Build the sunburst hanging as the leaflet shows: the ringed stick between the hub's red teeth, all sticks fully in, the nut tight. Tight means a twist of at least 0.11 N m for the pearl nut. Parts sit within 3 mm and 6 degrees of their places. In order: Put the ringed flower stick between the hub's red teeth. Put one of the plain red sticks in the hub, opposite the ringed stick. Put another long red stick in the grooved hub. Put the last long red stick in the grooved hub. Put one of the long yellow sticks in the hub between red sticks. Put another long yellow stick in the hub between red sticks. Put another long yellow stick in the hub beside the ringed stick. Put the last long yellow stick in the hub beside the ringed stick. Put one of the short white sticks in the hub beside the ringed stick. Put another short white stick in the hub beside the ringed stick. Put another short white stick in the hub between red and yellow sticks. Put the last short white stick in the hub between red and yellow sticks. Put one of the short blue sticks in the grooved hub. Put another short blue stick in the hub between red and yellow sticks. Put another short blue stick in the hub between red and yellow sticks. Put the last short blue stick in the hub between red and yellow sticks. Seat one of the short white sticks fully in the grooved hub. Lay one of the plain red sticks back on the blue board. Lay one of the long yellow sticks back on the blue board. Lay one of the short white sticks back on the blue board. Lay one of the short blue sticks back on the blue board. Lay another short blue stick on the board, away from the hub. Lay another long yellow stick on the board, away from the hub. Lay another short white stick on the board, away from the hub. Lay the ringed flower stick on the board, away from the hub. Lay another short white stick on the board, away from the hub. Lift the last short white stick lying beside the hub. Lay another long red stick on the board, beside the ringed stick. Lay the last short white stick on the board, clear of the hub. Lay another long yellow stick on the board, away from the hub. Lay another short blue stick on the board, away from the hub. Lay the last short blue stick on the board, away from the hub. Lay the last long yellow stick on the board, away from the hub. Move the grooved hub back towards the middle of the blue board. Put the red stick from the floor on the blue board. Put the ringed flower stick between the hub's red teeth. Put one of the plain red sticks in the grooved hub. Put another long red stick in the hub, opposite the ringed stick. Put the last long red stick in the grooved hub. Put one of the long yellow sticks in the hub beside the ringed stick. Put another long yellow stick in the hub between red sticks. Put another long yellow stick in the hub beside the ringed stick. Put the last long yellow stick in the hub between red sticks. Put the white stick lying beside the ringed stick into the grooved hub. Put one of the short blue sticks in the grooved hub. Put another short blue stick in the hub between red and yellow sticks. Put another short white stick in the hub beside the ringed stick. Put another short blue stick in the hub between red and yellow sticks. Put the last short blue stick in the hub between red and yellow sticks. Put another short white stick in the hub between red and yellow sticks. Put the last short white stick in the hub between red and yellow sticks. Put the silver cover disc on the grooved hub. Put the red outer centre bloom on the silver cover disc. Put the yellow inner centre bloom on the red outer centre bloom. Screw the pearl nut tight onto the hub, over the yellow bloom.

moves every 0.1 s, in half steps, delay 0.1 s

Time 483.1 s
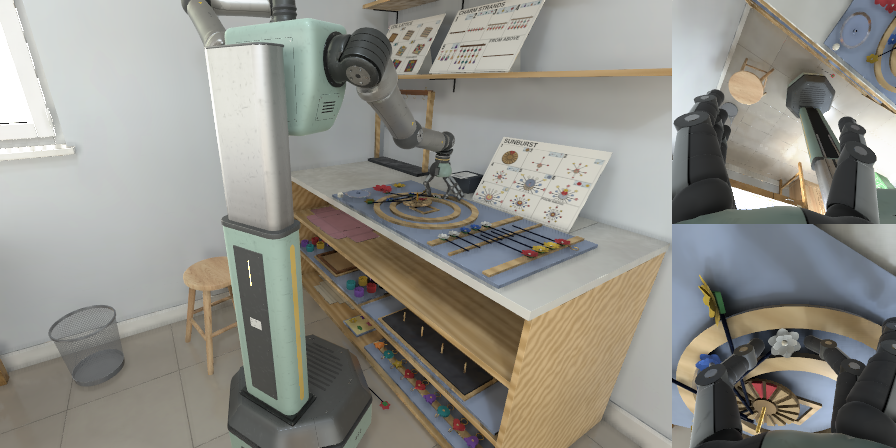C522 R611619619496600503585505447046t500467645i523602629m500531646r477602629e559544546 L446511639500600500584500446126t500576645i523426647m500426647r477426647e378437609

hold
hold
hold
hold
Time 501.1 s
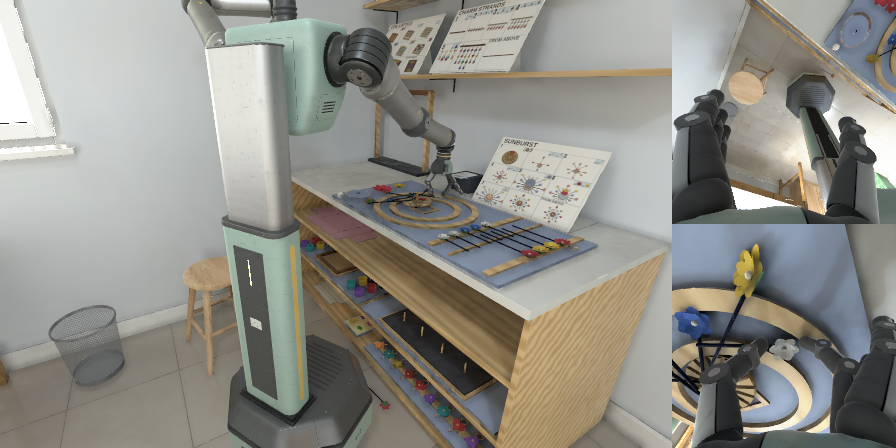C522 R612616621495600499600505507042t500469645i523599632m500528646r477598633e566534549 L446511639500600500584500446126t500576645i523426647m500426647r477426647e378437609

Rm500504500
Rm500503500r500503497
Ri500501499
Rm500502500
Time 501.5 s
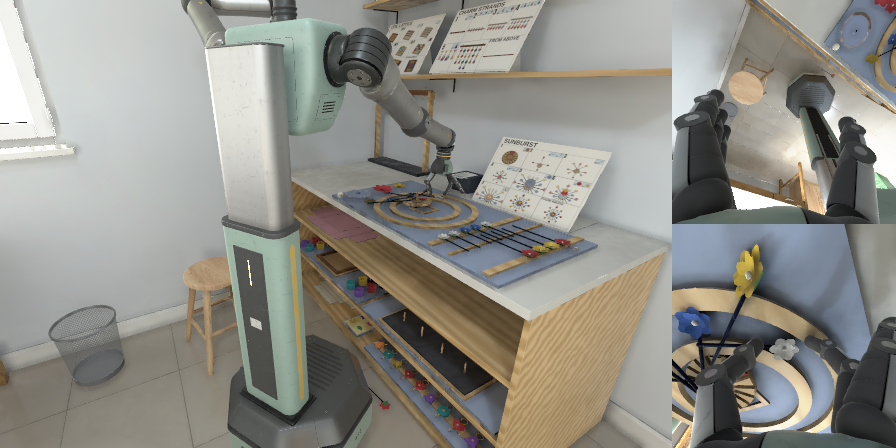C522 R612616621495600499600505507048t500466645i523601630m500532646r477601630e566534549 L446511639500600500584500446126t500576645i523426647m500426647r477426647e378437609

Ri500502498
hold
hold
hold
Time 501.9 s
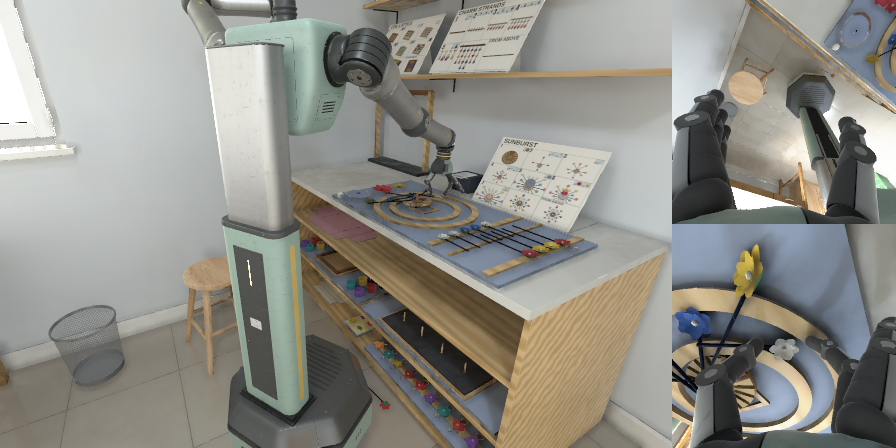C522 R612616621495600499600505507049t500466645i523601631m500533646r477602629e566534549 L446511639500600500584500446126t500576645i523426647m500426647r477426647e378437609

hold
Rm500501501
hold
Rm500500501
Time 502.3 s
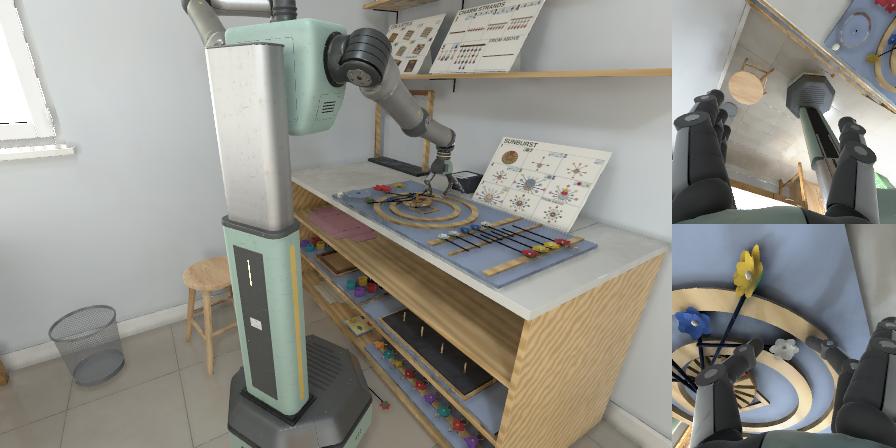C522 R612616621495600499600505507049t500466645i523601631m500533646r477602629e566534549 L446511639500600500584500446126t500576645i523426647m500426647r477426647e378437609

R498496496
R498492496
R498486496
R499484494
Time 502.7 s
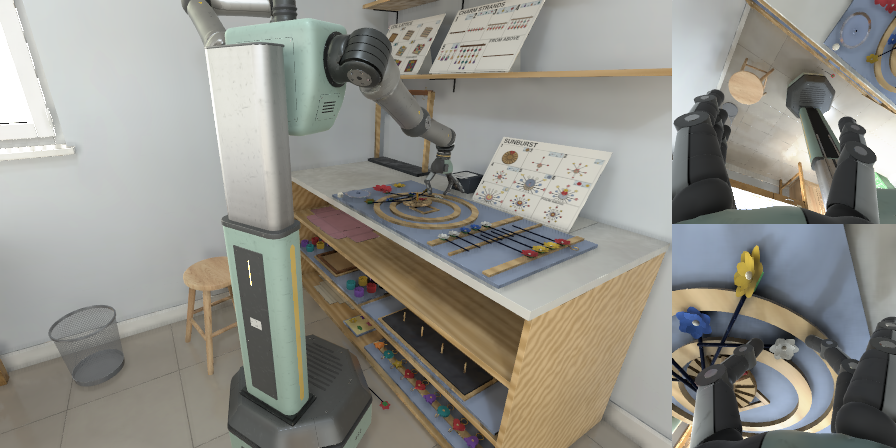C522 R613615621495600499600505507049t500466645i523601631m500533647r477602629e565535549 L447511639500600500584500446126t500576645i523426647m500426647r477426647e378437609

R499484494
R497488495m500499500
hold
R498496496
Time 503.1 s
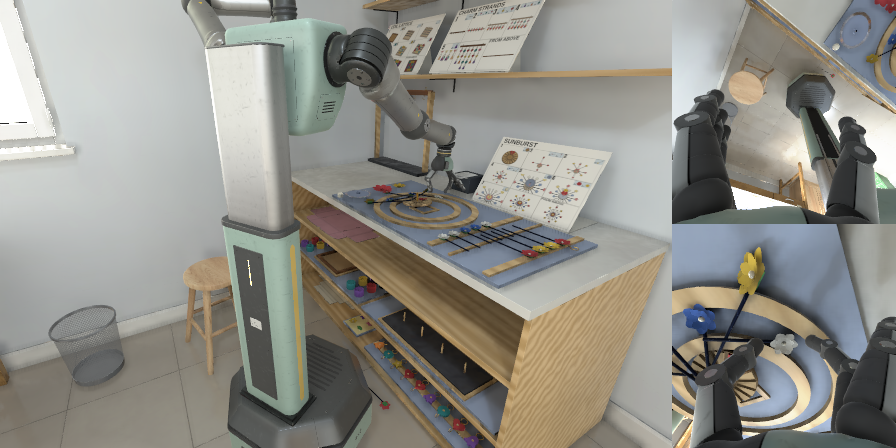C522 R612613621495600499600505507048t500466645i523601631m500533647r477602629e565536548 L446511639500600500584500446126t500576645i523426647m500426647r477426647e378437609

hold
Rm500500499
hold
hold
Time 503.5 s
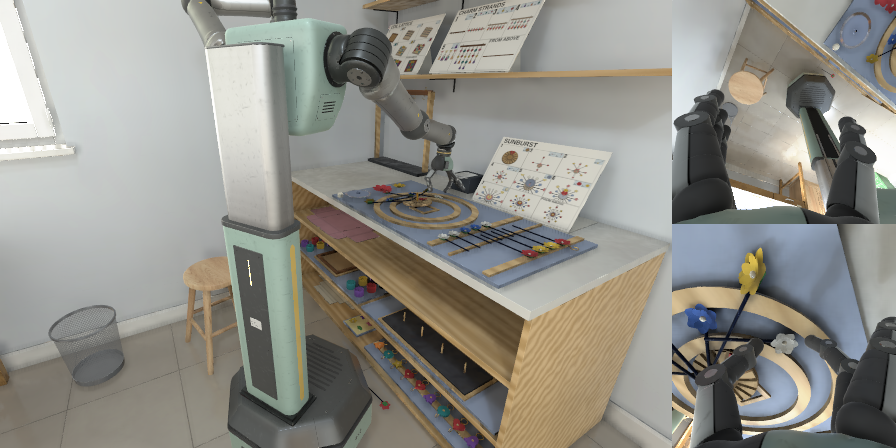C522 R613613621495600499600505507048t500466645i523601631m500532647r477602629e565536548 L446511639500600500584500446126t500576645i523426647m500426647r477426647e378437609

hold
hold
hold
hold
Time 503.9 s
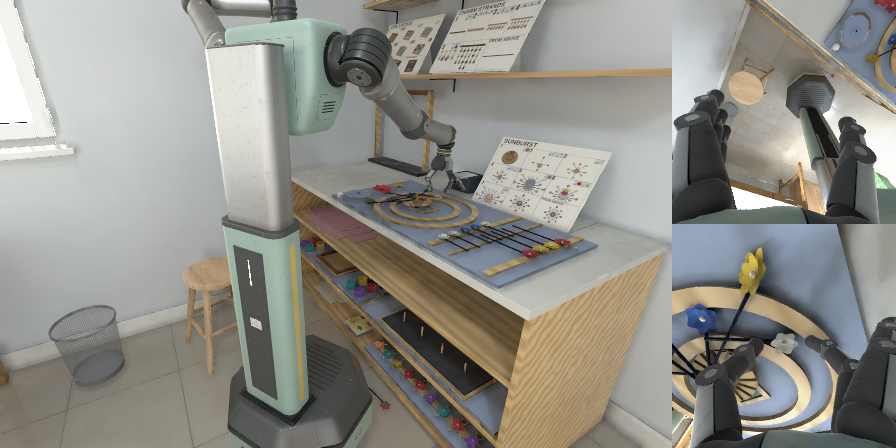C522 R613613621495600499600505507048t500466645i523601631m500532646r477602629e565536548 L446511639500600500584500446126t500576645i523426647m500426647r477426647e378437609

hold
hold
hold
hold
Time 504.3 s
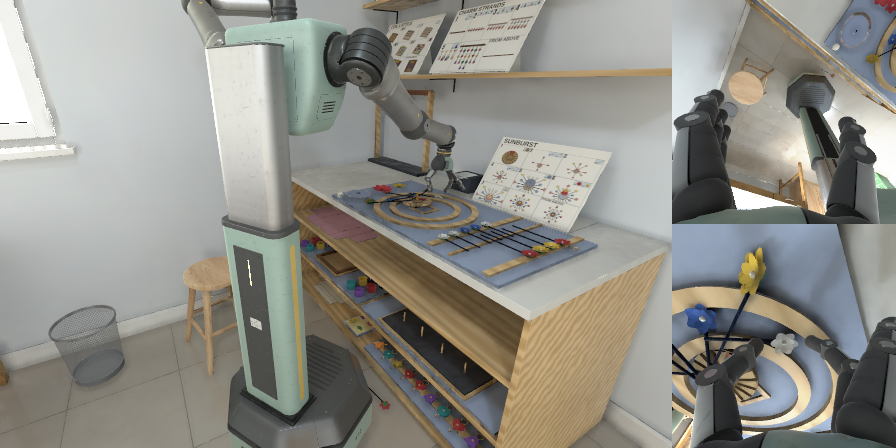C522 R613613621495600499600505507048t500466645i523601631m500532646r477602629e565536548 L446511639500600500584500446126t500576645i523426647m500426647r477426647e378437609

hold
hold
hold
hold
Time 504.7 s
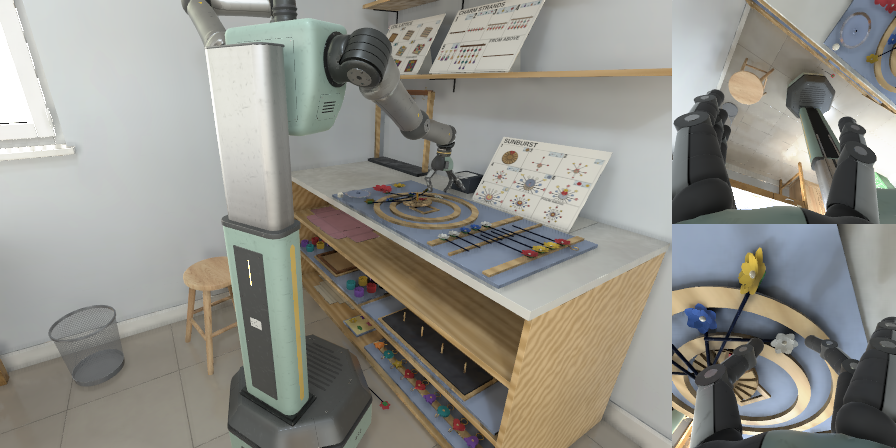C522 R613613621495600499600505507048t500466645i523601631m500532646r477602629e565536548 L446511639500600500584500446126t500576645i523426647m500426647r477426647e378437609

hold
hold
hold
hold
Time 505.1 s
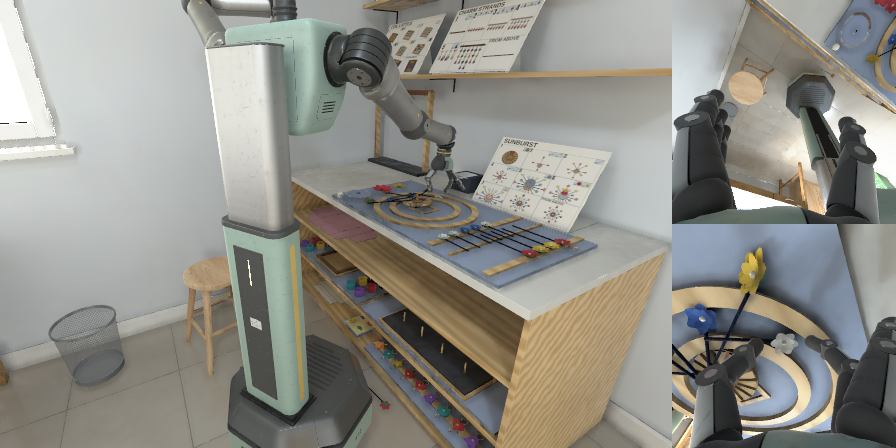C522 R613613621495600499600505507048t500466645i523601631m500532646r477602629e565536548 L446511639500600500584500446126t500576645i523426647m500426647r477426647e378437609

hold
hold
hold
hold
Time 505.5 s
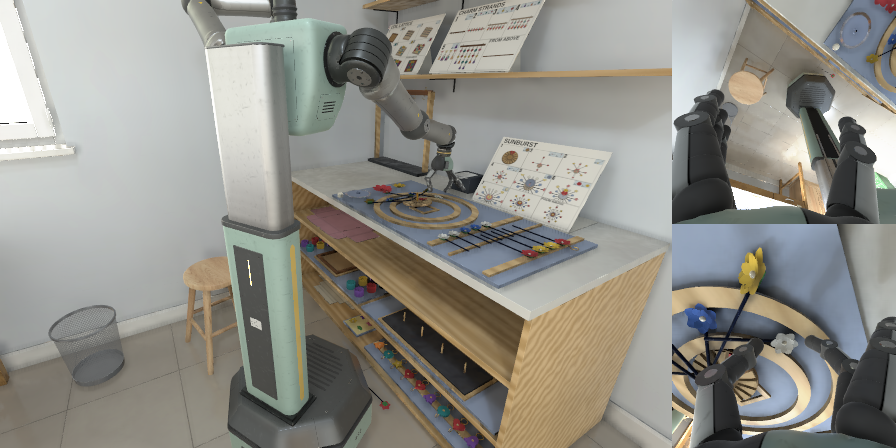C522 R613613621495600499600505507048t500466645i523601631m500532646r477602629e565536548 L446511639500600500584500446126t500576645i523426647m500426647r477426647e378437609

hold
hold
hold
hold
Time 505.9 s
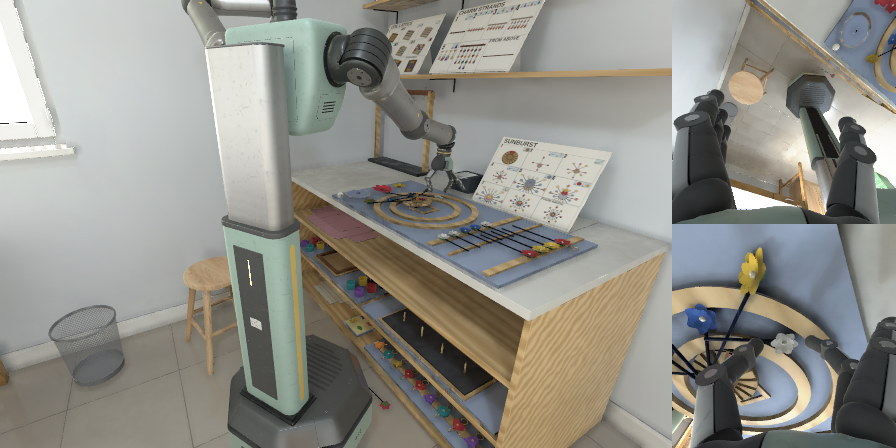C522 R613613621495600499600505507048t500466645i523601631m500532646r477602629e565536548 L446511639500600500584500446126t500576645i523426647m500426647r477426647e378437609

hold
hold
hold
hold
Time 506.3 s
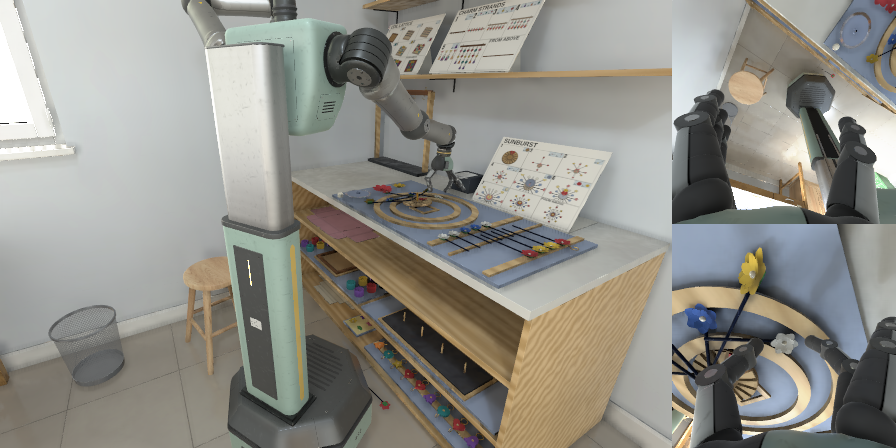C522 R613613621495600499600505507048t500466645i523601631m500532646r477602629e565536548 L446511639500600500584500446126t500576645i523426647m500426647r477426647e378437609

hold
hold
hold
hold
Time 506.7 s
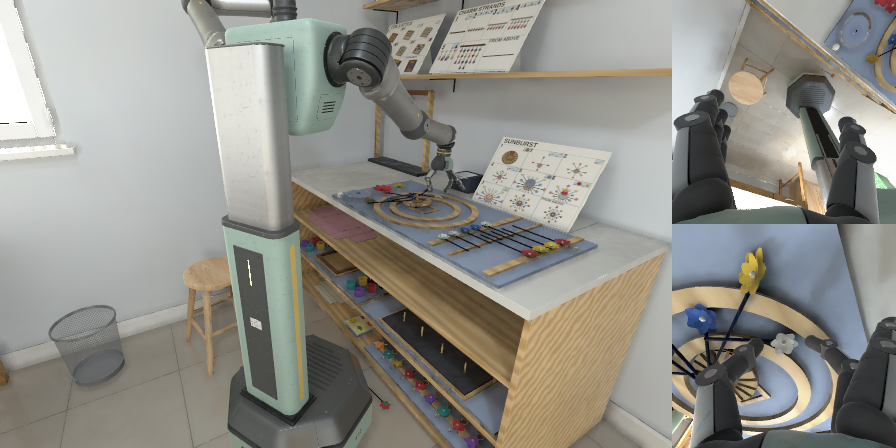C522 R613613621495600499600505507048t500466645i523601631m500532646r477602629e565536548 L446511639500600500584500446126t500576645i523426647m500426647r477426647e378437609

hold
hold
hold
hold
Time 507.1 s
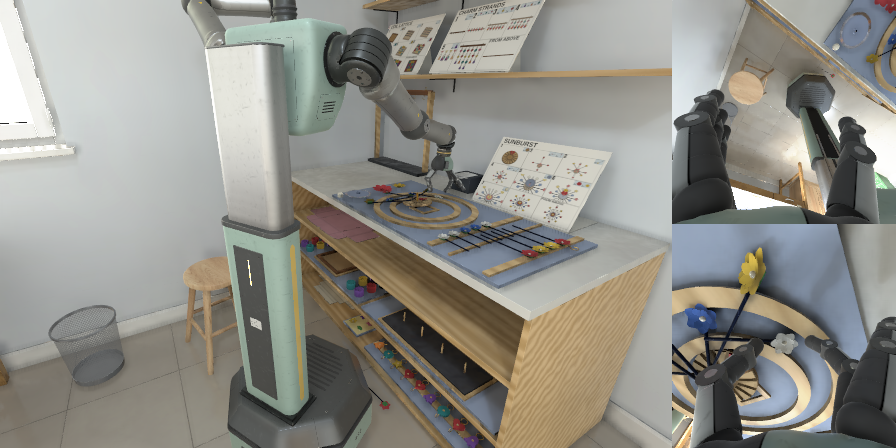C522 R613613621495600499600505507048t500466645i523601631m500532646r477602629e565536548 L446511639500600500584500446126t500576645i523426647m500426647r477426647e378437609

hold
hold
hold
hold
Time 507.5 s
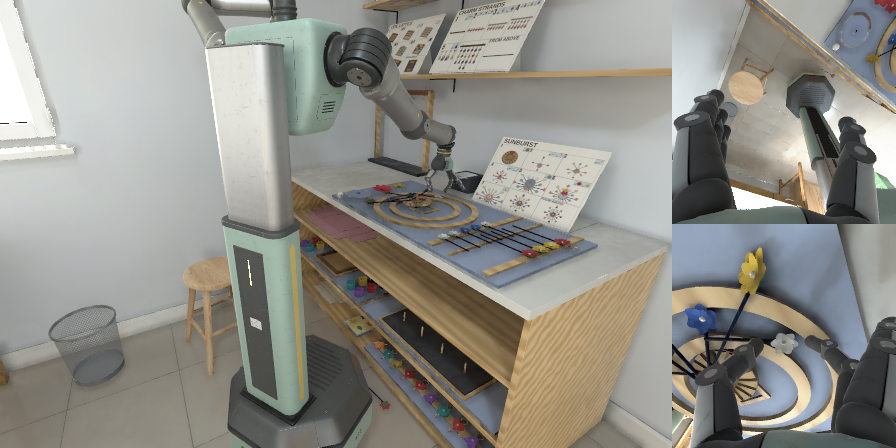C522 R613613621495600499600505507048t500466645i523601631m500532646r477602629e565536548 L446511639500600500584500446126t500576645i523426647m500426647r477426647e378437609

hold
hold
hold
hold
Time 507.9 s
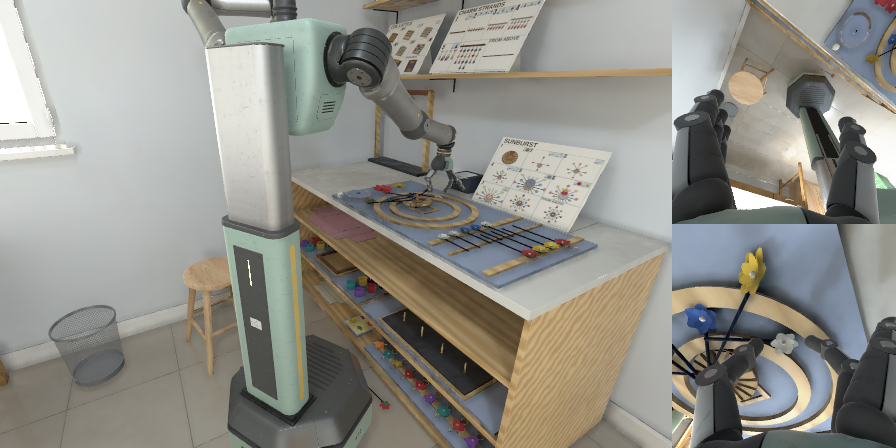C522 R613613621495600499600505507048t500466645i523601631m500532646r477602629e565536548 L446511639500600500584500446126t500576645i523426647m500426647r477426647e378437609

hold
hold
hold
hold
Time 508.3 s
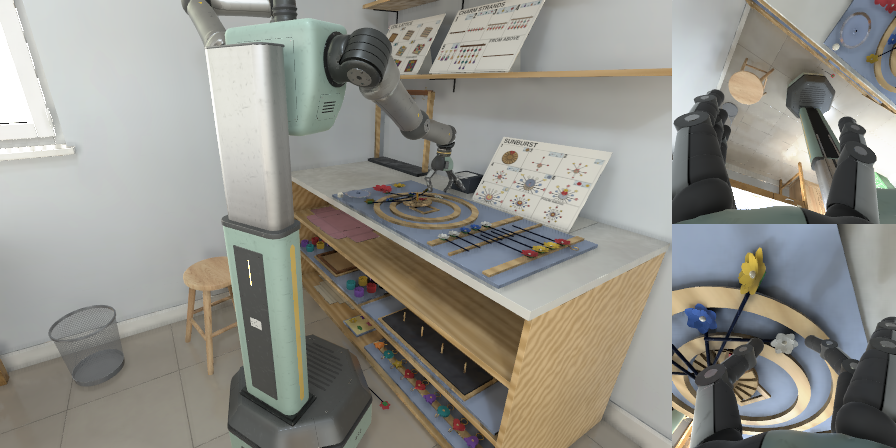C522 R613613621495600499600505507048t500466645i523601631m500532646r477602629e565536548 L446511639500600500584500446126t500576645i523426647m500426647r477426647e378437609

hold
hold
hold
R480488497501492497500t500501500i500502498
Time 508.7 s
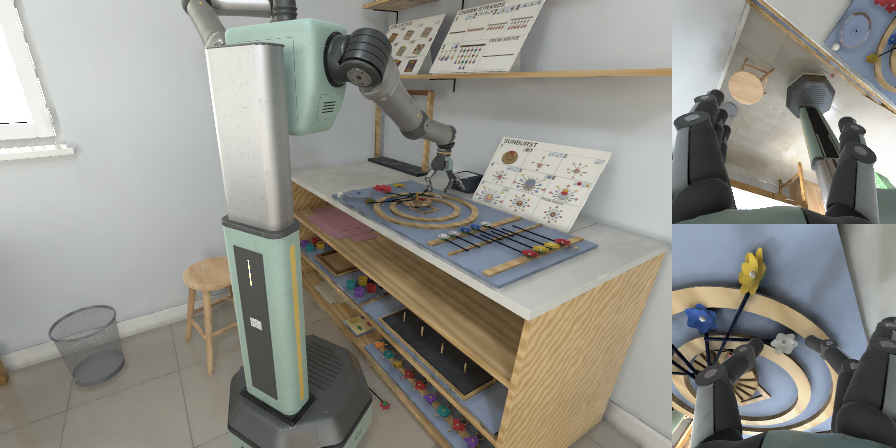C522 R613613621495600499600505507048t500466645i523601631m500532646r477602629e565536548 L446511639500600500584500446126t500576645i523426647m500426647r477426647e378437609

R456478498502484495500t500505500m500496500
R425476498503476489500t500508500m500493500e448568473
R400476497505468484500t500511500i500502498m500490500e433572467
R390490496504462482500t500512500m500488500e431568461
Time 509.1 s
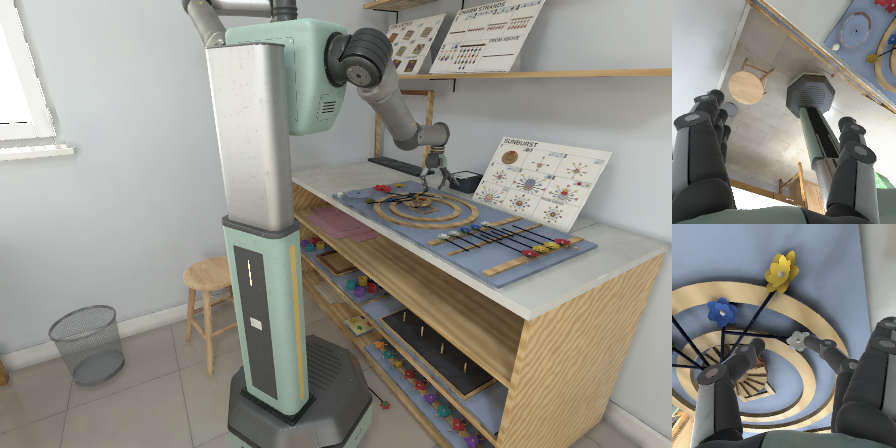C522 R601609621502600501598498521039t500471645i523601631m500528646r477602629e553551542 L447511639500600500584500446126t500576645i523426647m500426647r477426647e378437609

R386506497504460482500t500502499m500495500e439558459
R389514498507462483500t500509498i500501499m500488497r500498502e451548458
R402514498509466487500t500502500i500502498m500499500r500501500
R431516497506476490500t500504500m500497500
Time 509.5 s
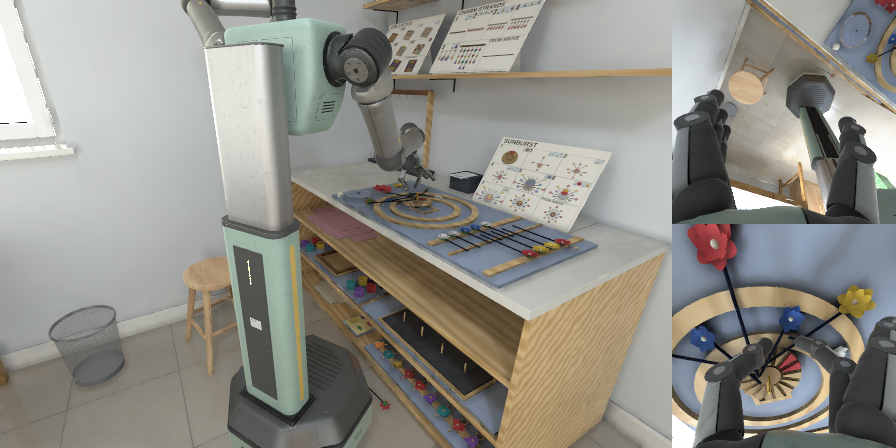C522 R577610621515599508587483547020t500479644i523600632m500517645r477602630e542563532 L446511639500600500584500446126t500576645i523426647m500426647r477426647e378437609

R462516497503488496500t500506499i500502498m500492498r500499501
R486510498502494499500t500516494i500499500m500476490r500496503
R495504498t500501500i500503497m500500501r500501499
Rr500503497
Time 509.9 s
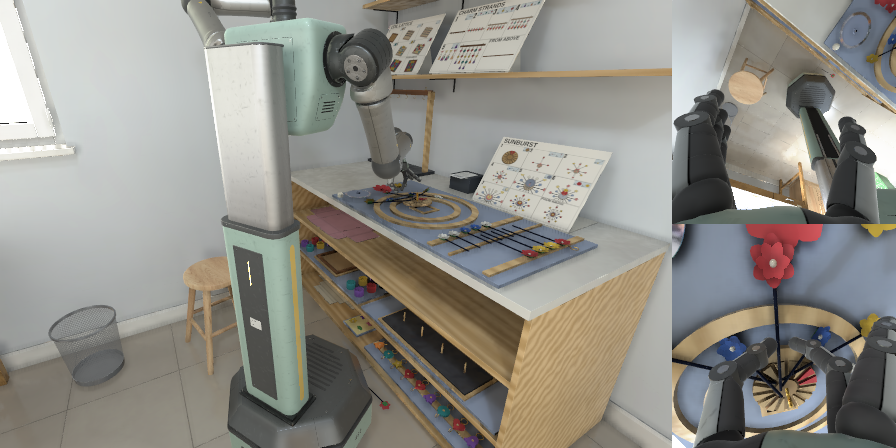C522 R569613621518598512581479555000t500489642i523597634m500504641r477598633e541565529 L446511639500600500584500446126t500576645i523426647m500426647r477426647e378437609

Ri500508493r500503498
Rt500496502r500504496
Ri500504496
hold
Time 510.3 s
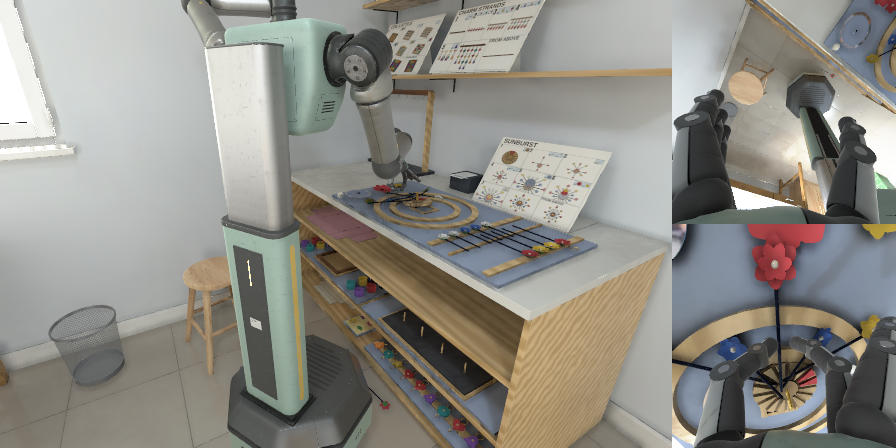C522 R569613621517598512581479554014t500483645i523603629m500515646r477601631e541565529 L446511639500600500584500446126t500576645i523426647m500426647r477426647e378437609

hold
hold
R501498497
hold
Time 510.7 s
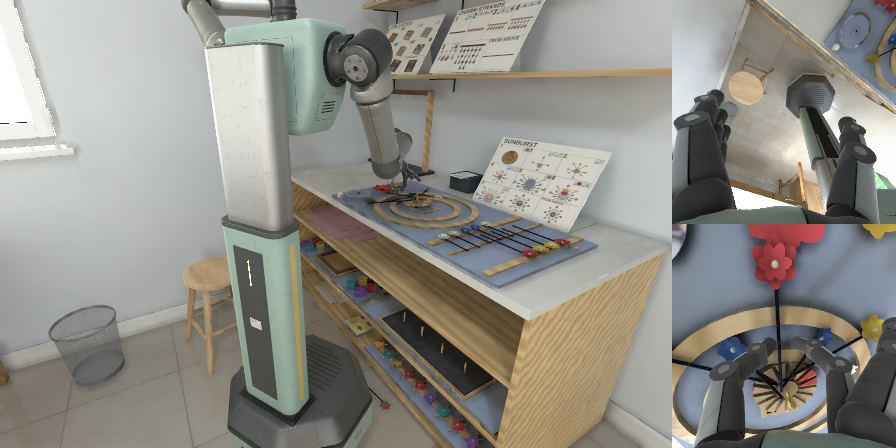C522 R569613621517598512581479554016t500482645i523602629m500515646r477603629e541565529 L446511639500600500584500446126t500576645i523426647m500426647r477426647e378437609

hold
hold
hold
hold
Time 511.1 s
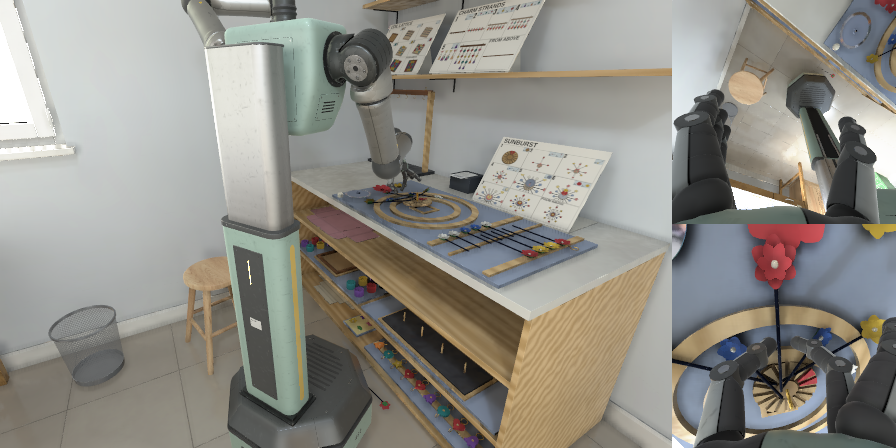C522 R569613621517598512581479554016t500482645i523602629m500516646r477603629e541565529 L446511639500600500584500446126t500576645i523426647m500426647r477426647e378437609

hold
hold
hold
hold
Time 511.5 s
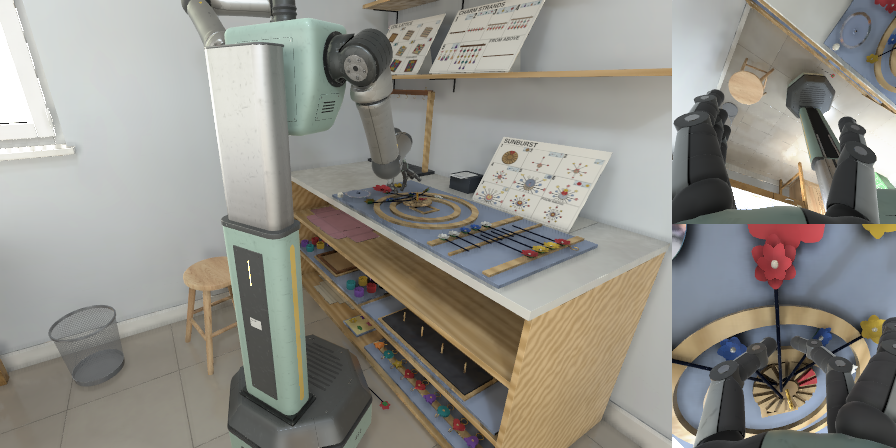C522 R569613621517598512581479554016t500482645i523602629m500516646r477603629e541565529 L446511639500600500584500446126t500576645i523426647m500426647r477426647e378437609

hold
R498508496495508507500t500502500m500499500
R497516495493516513500t500505500m500495500
R495516496496512509500t500505500
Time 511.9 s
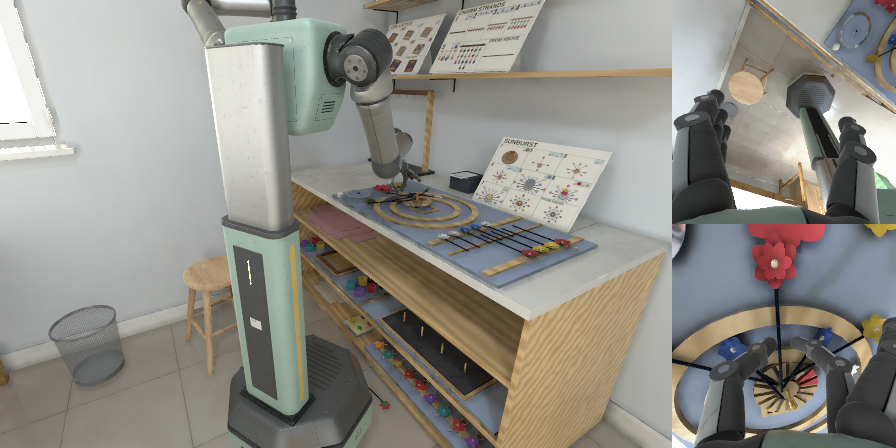C522 R569615621513599508585485550013t500484645i523602629m500515647r477603629e540564531 L446511639500600500584500446126t500576645i523426647m500426647r477426647e378437609

R498514496t500505500m500495500
R501506497500502500500t500505500m500495500
Rt500505500m500495500
Rt500505500m500495500
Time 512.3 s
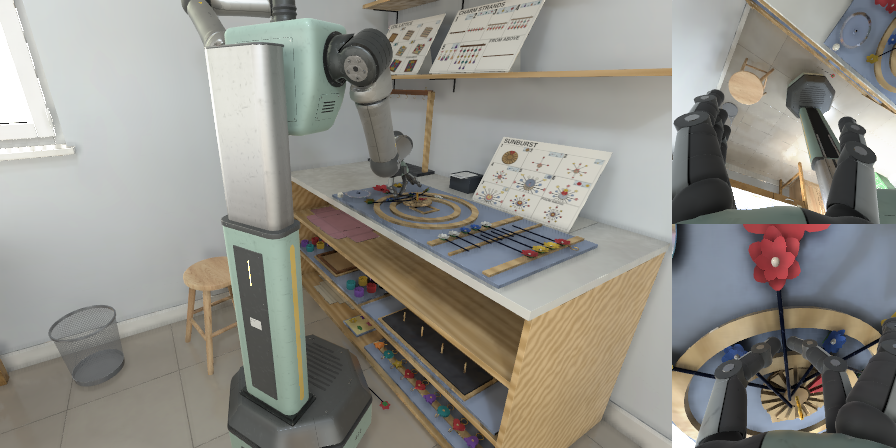C522 R569617621512599507587486548003t500489645i523602629m500509647r477603629e540564531 L446511639500600500584500446126t500576645i523426647m500426647r477426647e378437609

Rt500502499m500497499r500500501
Rt500504497i500497503m500492496r500497503
Rt500506496i500494505m500489494r500494505
Rt500506497i500494505m500490495r500494505
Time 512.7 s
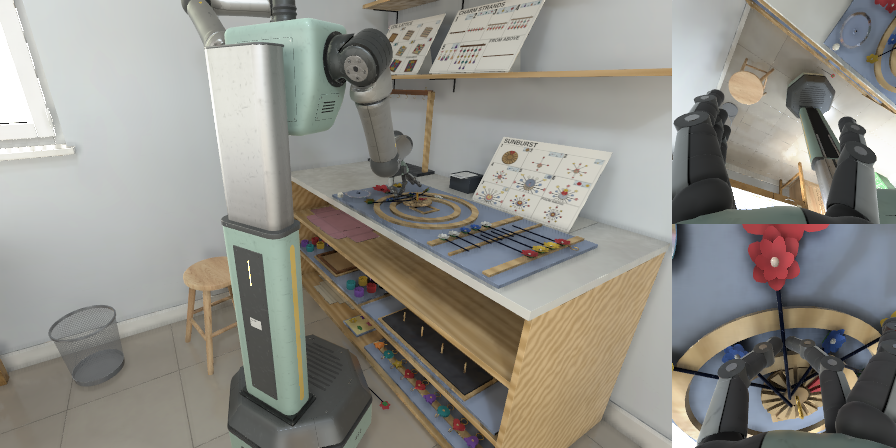C522 R569617621512599507587486548001t500489645i523602630m500508647r477602630e540564531 L446511639500600500584500446126t500576645i523426647m500426647r477426647e378437609

Rt500507497i500494505r500494505
Ri500494505r500494505
Ri500493505r500493505
Ri500493505r500493505
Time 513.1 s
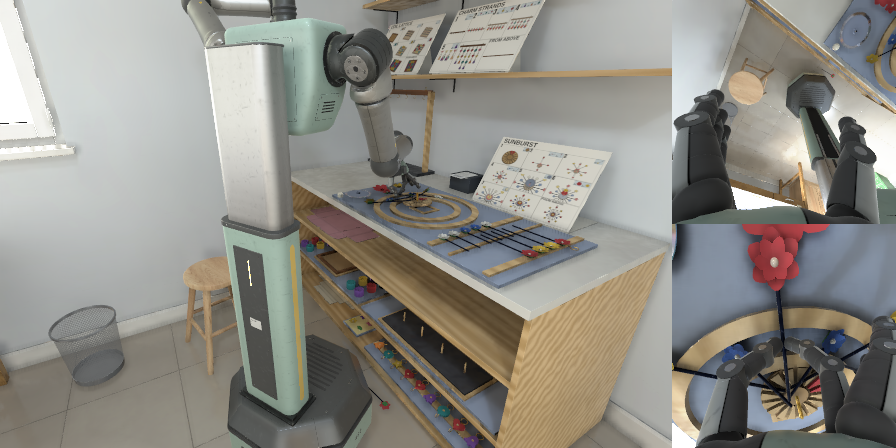C522 R569617621512599507587486548000t500490645i523594636m500508646r477595636e540564531 L446511639500600500584500446126t500576645i523426647m500426647r477426647e378437609

Ri500493504r500493504
R501500497i500493504r500493504
Ri500493504r500493504
Ri500493504r500493504
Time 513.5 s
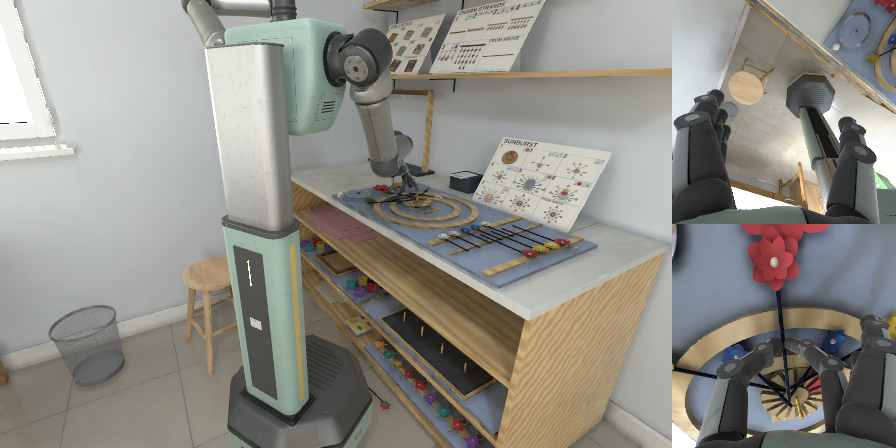C522 R569617621512599507587486548000t500490645i523586641m500508646r477586641e540564531 L446511639500600500584500446126t500576645i523426647m500426647r477426647e378437609

hold
hold
hold
hold
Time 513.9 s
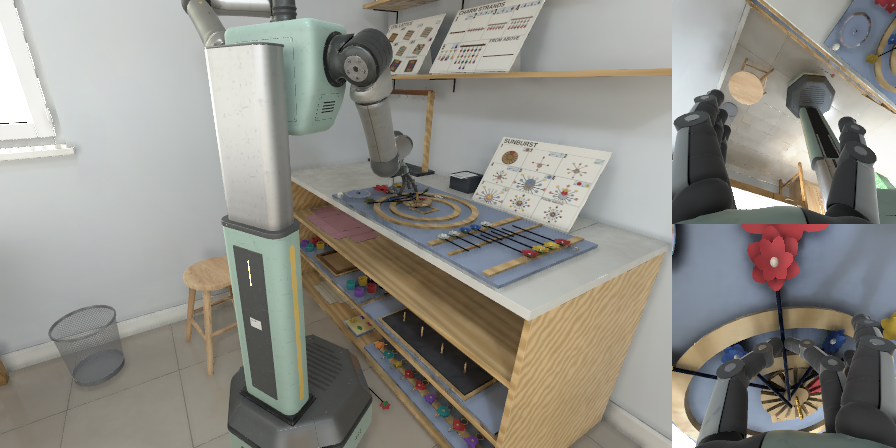C522 R569617621512599507587486548000t500490645i523580644m500508646r477580644e540564531 L446511639500600500584500446126t500576645i523426647m500426647r477426647e378437609

hold
hold
hold
hold
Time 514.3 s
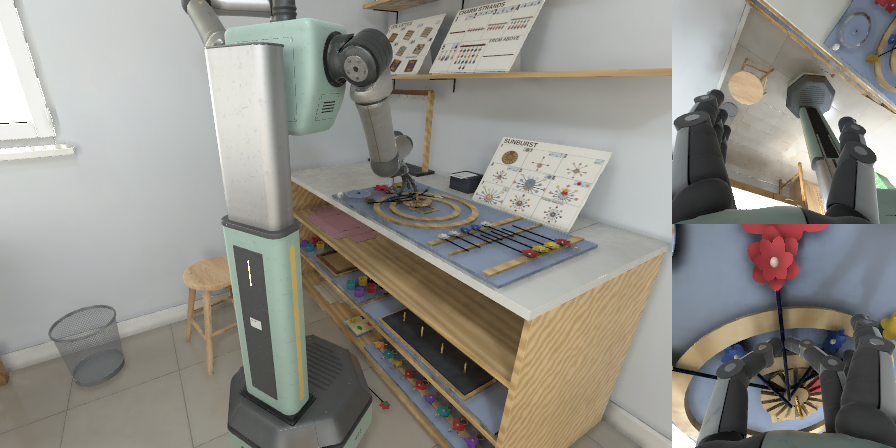C522 R569617621512599507587486548000t500490645i523580644m500508646r477580644e540564531 L446511639500600500584500446126t500576645i523426647m500426647r477426647e378437609

hold
hold
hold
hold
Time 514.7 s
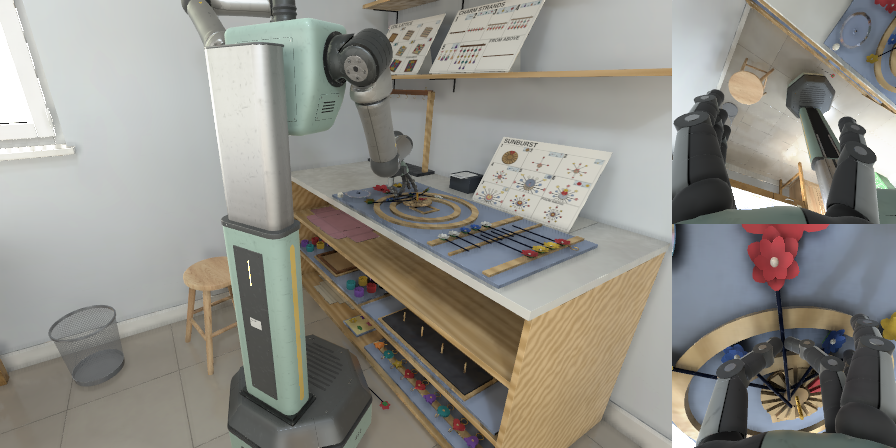C522 R569617621512599507587486548000t500490645i523580644m500508646r477580644e540564531 L446511639500600500584500446126t500576645i523426647m500426647r477426647e378437609

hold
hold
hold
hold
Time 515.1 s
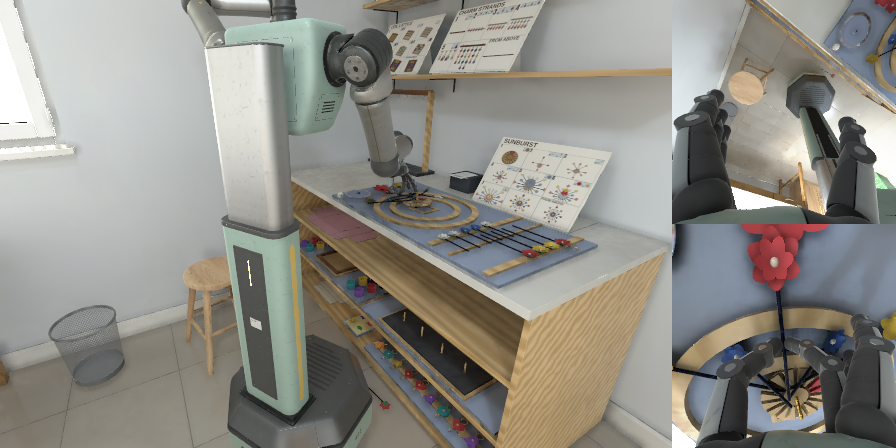C522 R569617621512599507587486548000t500490645i523580644m500508646r477580644e540564531 L446511639500600500584500446126t500576645i523426647m500426647r477426647e378437609

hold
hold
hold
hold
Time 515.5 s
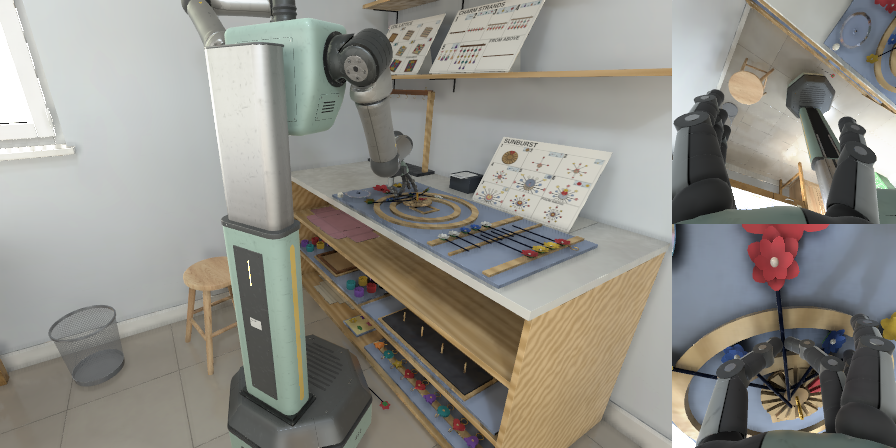C522 R569617621512599507587486548000t500490645i523580644m500508646r477580644e540564531 L446511639500600500584500446126t500576645i523426647m500426647r477426647e378437609

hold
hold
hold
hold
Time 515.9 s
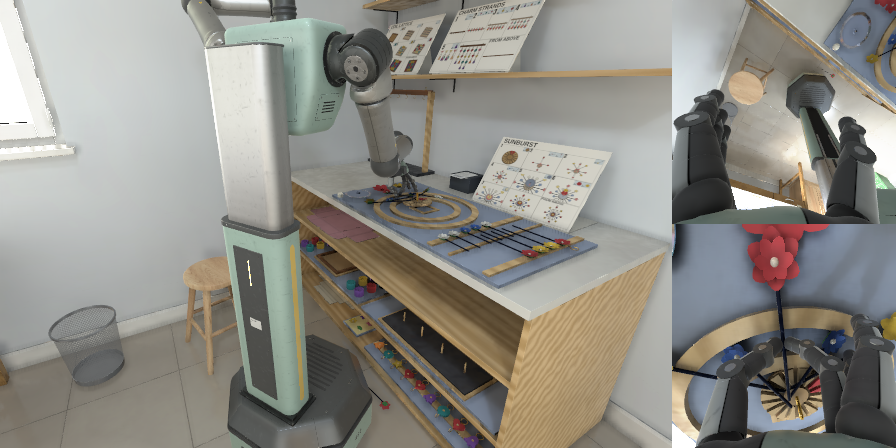C522 R569617621512599507587486548000t500490645i523580644m500508646r477580644e540564531 L446511639500600500584500446126t500576645i523426647m500426647r477426647e378437609

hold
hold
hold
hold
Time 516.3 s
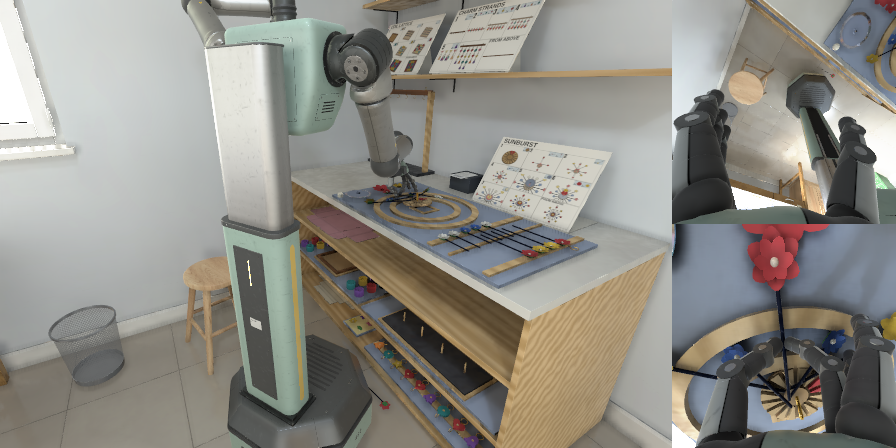C522 R569617621512599507587486548000t500490645i523580644m500508646r477580644e540564531 L446511639500600500584500446126t500576645i523426647m500426647r477426647e378437609

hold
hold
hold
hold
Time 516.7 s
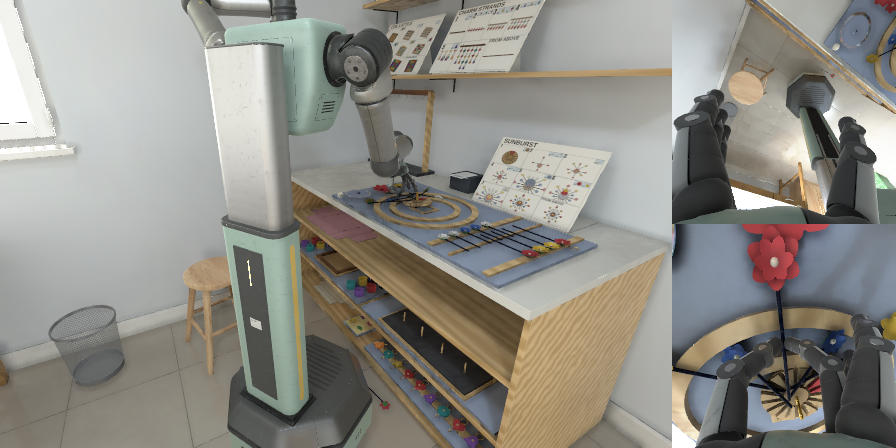C522 R569617621512599507587486548000t500490645i523580644m500508646r477580644e540564531 L446511639500600500584500446126t500576645i523426647m500426647r477426647e378437609

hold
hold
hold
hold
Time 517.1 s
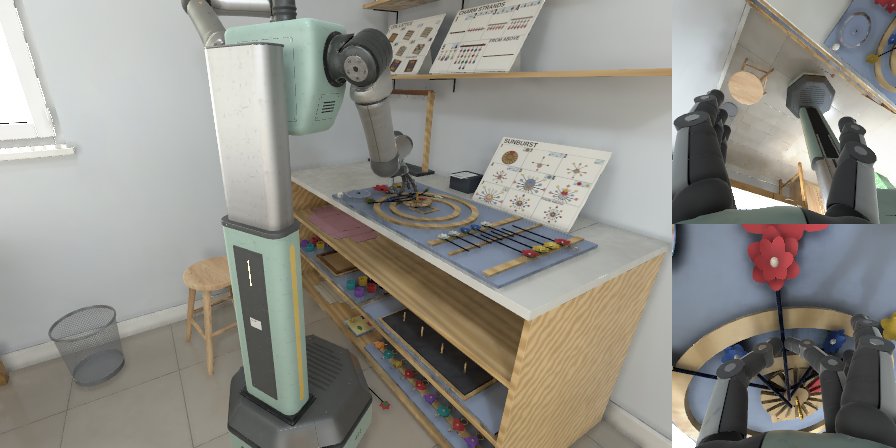C522 R569617621512599507587486548000t500490645i523580644m500508646r477580644e540564531 L446511639500600500584500446126t500576645i523426647m500426647r477426647e378437609

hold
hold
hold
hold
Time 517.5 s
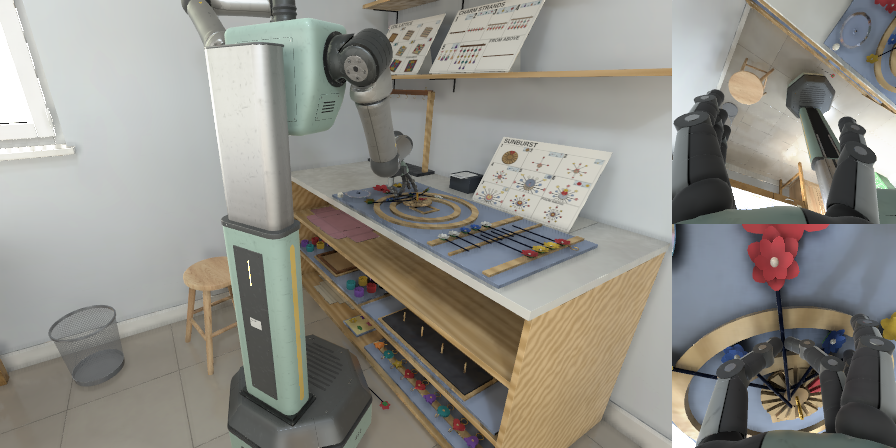C522 R569617621512599507587486548000t500490645i523580644m500508646r477580644e540564531 L446511639500600500584500446126t500576645i523426647m500426647r477426647e378437609

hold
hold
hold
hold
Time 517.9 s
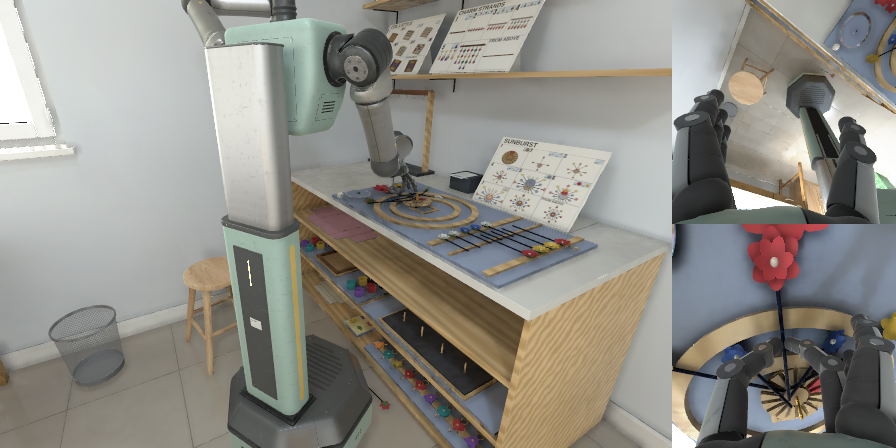C522 R569617621512599507587486548000t500490645i523580644m500508646r477580644e540564531 L446511639500600500584500446126t500576645i523426647m500426647r477426647e378437609

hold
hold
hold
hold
